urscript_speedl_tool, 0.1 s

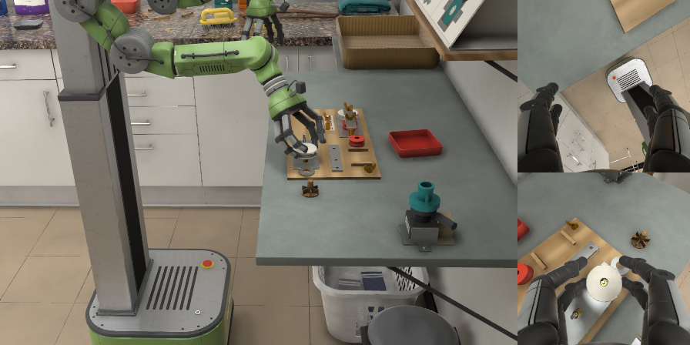R 100 667 1351, 45 74 -49, -74 1 -67, 45, tips 18 -31 146, 18 30 147, -18 33 147, -18 -32 147. L -4 559 1811, 0 100 -2, -57 -2 -82, 126, tips 18 74 147, 18 -74 147, -18 -74 147, -18 74 147. Base. Camera 726, -1 48 88, 100 3 0

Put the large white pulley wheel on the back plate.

speedl(in_tool([-0.023, 0.001, 0.024, 0.00, 0.00, 0.00]), a=5) # right
rq_move(164) # right
set_thumb([0.000, 0.000, 0.000]) # right
set_index([0.000, 0.000, 0.000]) # right
set_middle([0.000, 0.000, 0.000]) # right
set_ring([0.000, 0.000, 0.000]) # right
speedl(in_tool([0.000, 0.000, 0.000, 0.00, 0.00, 0.00]), a=5) # left
rq_move(0) # left
set_thumb([0.000, 0.000, 0.000]) # left
set_index([0.000, 0.000, 0.000]) # left
set_middle([0.000, 0.000, 0.000]) # left
set_ring([0.000, 0.000, 0.000]) # left
set_base([0.000, 0.000, 0.00])
